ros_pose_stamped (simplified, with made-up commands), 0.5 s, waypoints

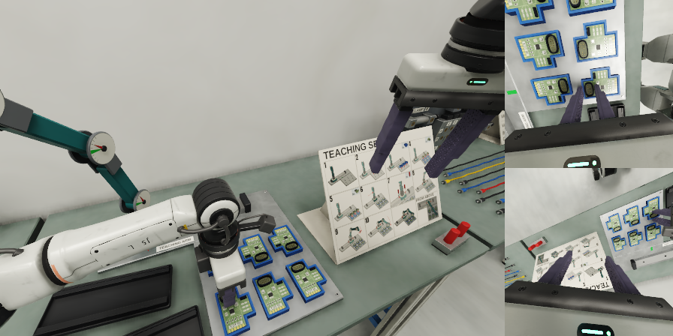R 382 -343 330, 19 -8 -98, 40 92 0, 78. L 405 -31 40, -1 0 -100, -99 -12 1, 27. Base. Head -15 34. Camera 156 -23 526, 81 -21 -55, -26 -97 0
right_pose: {position: {x: 0.3822, y: -0.3426, z: 0.3299}, orientation: {x: 0.202, y: 0.974, z: -0.021, w: 0.100}}
right_gripper: {position: 0.0775}
left_pose: {position: {x: 0.4050, y: -0.0313, z: 0.0401}, orientation: {x: 0.750, y: -0.662, z: -0.003, w: 0.001}}
left_gripper: {position: 0.0265}
base: {forward: 0.0000, left: 0.0000, turn_left: 0.000}
head: {pan: -0.259, tilt: 0.586}

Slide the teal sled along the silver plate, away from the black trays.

right_pose: {position: {x: 0.3823, y: -0.3427, z: 0.3298}, orientation: {x: 0.202, y: 0.974, z: -0.021, w: 0.100}}
left_pose: {position: {x: 0.4134, y: -0.0061, z: 0.0676}, orientation: {x: 0.687, y: -0.725, z: 0.023, w: -0.037}}
left_gripper: {position: 0.0665}
